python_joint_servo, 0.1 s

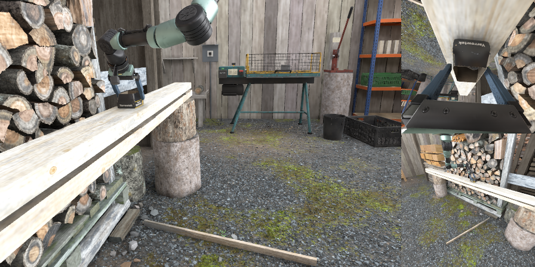R joints -67 42 92 90 -77 -74 72, 447 -82 786, 0 -61 -79, 100 0 0, 80. Torso joints 613. Camera 61 987 919, 11 -96 -25, -99 -11 -2
arm.servo_j([-1.170, 0.725, 1.601, 1.567, -1.344, -1.299, 1.250])
arm.gripper.move(0.080)
torso.move(0.613)

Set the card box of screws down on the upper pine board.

arm.servo_j([-1.168, 0.718, 1.603, 1.553, -1.340, -1.293, 1.262])
